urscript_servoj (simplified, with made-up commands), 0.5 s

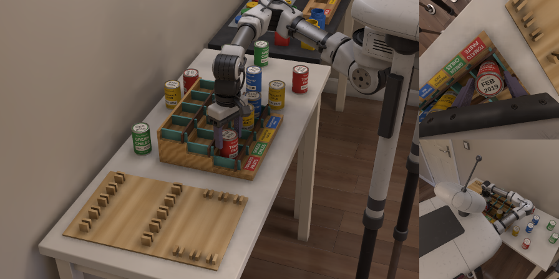R joints 9 103 -85 119 -76 88 -62, 501 329 94, 0 0 -100, 15 99 0, 64. Torso joints 594. Base. Camera -316 1442 1056, 51 -64 -57, -80 -60 -3
servoj([0.1624, 1.8012, -1.4794, 2.0711, -1.3235, 1.5389, -1.0754])
rq_move(107)
set_torso([0.594])
set_base([0.000, 0.000, 0.0000])

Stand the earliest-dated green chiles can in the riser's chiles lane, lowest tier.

servoj([0.1430, 1.8550, -1.4024, 1.8985, -1.2459, 1.6326, -1.2008])
set_base([0.000, 0.000, 0.0001])
